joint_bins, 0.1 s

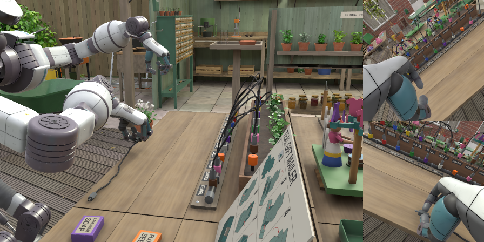R joints 110 15 -88 122 37 -95 105, 577 199 37, -1 21 -98, 100 2 0, 0, tips 25 43 133, 27 70 136, 9 55 84. L joints 150 103 -94 117 91 -74 6, 553 571 235, -1 0 -100, -99 17 1, 9, tips 24 -37 133, 26 -80 135, 9 -54 93. Torso joints 288. Base. Camera 1051 -1026 499, -23 93 -28, 97 23 -1

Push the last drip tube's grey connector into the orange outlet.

131 127 131 127 134 125 124 0 128 129 127 128 126 127 128 128 127 128 128 128 128 128 128 128 20 128 128 128 128 128 128 128 128 128 128 128 128 128
